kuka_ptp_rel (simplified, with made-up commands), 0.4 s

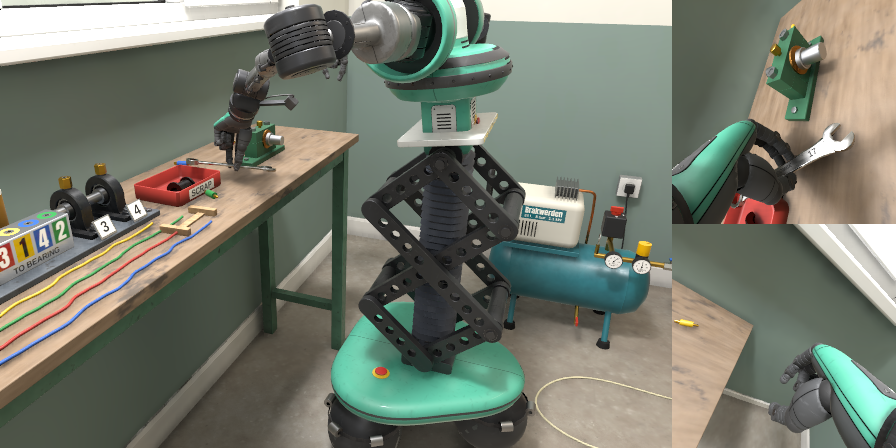R joints 129 103 -117 138 -122 70 -130, 418 -348 966, 6 -1 -100, 98 -17 6, 17, tips 15 24 125, 15 69 125, 6 44 75, -10 40 66, -21 39 60. L joints 108 78 -122 127 -122 38 -166, 440 229 837, 11 16 -98, -71 71 4, 13, tips 15 -33 124, 24 -60 125, 6 -61 125, -10 -43 56, -22 -42 51. Torso joints 231. Base. Camera -233 1300 1227, 33 -85 -40, -93 -36 1

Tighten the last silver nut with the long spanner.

R: GRIP(16.6)
L: PTP_REL {A1 2.11, A2 1.85, A3 2.95, A4 2.44, A5 2.79, A6 4.60, A7 4.79}
L: GRIP(0.0)
